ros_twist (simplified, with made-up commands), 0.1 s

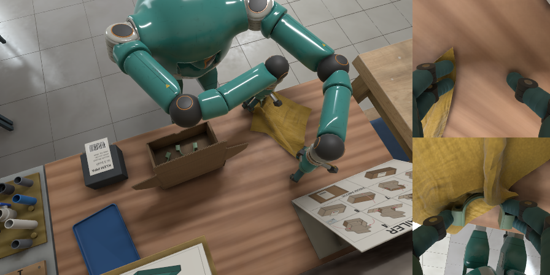R 338 170 803, -8 -2 -100, 30 -95 0, 58, tips 0 -40 145, 12 29 146, -12 42 147. L 622 204 797, -2 1 -100, 64 -77 -2, 60, tips 0 38 145, 12 -39 147, -12 -40 147. Base. Camera 715 -179 1646, -33 13 -93, 33 94 1

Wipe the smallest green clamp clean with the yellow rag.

right_twist: {linear: {x: -0.028, y: 0.002, z: 0.004}, angular: {x: 0.00, y: 0.00, z: 0.00}}
right_gripper: {position: 0.043}
right_thumb: {thumb_x: 0.000, thumb_y: 0.000, thumb_z: 0.000}
right_index: {index_x: 0.000, index_y: 0.000, index_z: 0.000}
right_middle: {middle_x: 0.000, middle_y: 0.000, middle_z: 0.000}
left_twist: {linear: {x: 0.005, y: 0.002, z: 0.000}, angular: {x: 0.00, y: 0.00, z: 0.00}}
left_gripper: {position: 0.058}
left_thumb: {thumb_x: 0.000, thumb_y: 0.000, thumb_z: 0.000}
left_index: {index_x: 0.000, index_y: 0.000, index_z: 0.000}
left_middle: {middle_x: 0.000, middle_y: 0.000, middle_z: 0.000}
cmd_vel: {linear: {x: 0.000, y: 0.000}, angular: {z: 0.00}}
